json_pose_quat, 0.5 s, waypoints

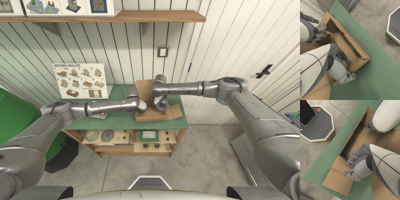R 604 -122 83, -1 -69 -72, -3 72 -69, 14, tips 16 35 134, 25 65 136, 7 66 135, -11 66 131. L 597 98 38, 19 43 -88, -10 90 42, 14, tips 15 -31 133, 16 -75 134, 7 -47 73, -11 -45 64. Base. Head 0 48. Camera 134 1 695, 67 0 -74, 0 -100 0
{"right": {"position": [0.604, -0.122, 0.083], "rotation": [0.011, 0.014, -0.928, 0.373], "gripper": 0.014, "thumb": [0.016, 0.035, 0.134], "index": [0.025, 0.065, 0.136], "middle": [0.007, 0.066, 0.135], "ring": [-0.011, 0.066, 0.131]}, "left": {"position": [0.597, 0.098, 0.038], "rotation": [0.105, -0.027, 0.969, 0.220], "gripper": 0.014, "thumb": [0.015, -0.031, 0.133], "index": [0.016, -0.075, 0.134], "middle": [0.007, -0.047, 0.073], "ring": [-0.011, -0.045, 0.064]}, "base": [0.000, 0.000, 0.000], "head": [0.000, 0.837]}

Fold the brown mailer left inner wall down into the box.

{"right": {"position": [0.604, -0.123, 0.079], "rotation": [0.014, 0.015, -0.927, 0.375], "gripper": 0.018, "thumb": [0.016, 0.035, 0.135], "index": [0.027, 0.073, 0.137], "ring": [-0.012, 0.073, 0.134]}, "left": {"position": [0.597, 0.101, 0.040], "rotation": [0.114, -0.035, 0.980, 0.160], "gripper": 0.000, "thumb": [0.017, -0.058, 0.124], "index": [0.021, -0.046, 0.125], "middle": [0.007, -0.047, 0.072], "ring": [-0.011, -0.046, 0.064]}}
